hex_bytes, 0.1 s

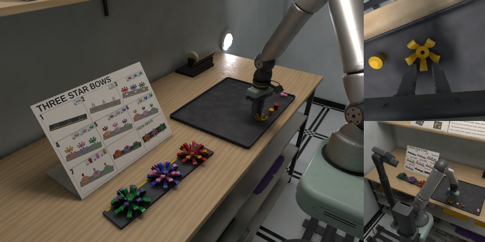R 312 623 1050, 0 100 0, -79 0 -62, 24. Camera 1455, 0 53 84, 100 0 0

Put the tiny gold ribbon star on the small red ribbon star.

8057FD7FC800800800F11
